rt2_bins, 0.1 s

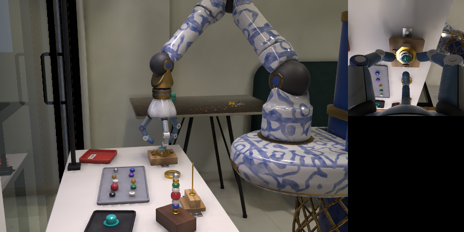R 411 -130 56, 0 -1 -100, -90 44 0, 51, tips 0 -34 135, 29 16 135, -29 16 135. Base. Camera 550 915 385, -16 -96 -22, -99 17 0

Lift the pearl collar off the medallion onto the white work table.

0 128 128 124 128 128 128 180 128 128 128 128 128 128 128 128 128 128 128 128
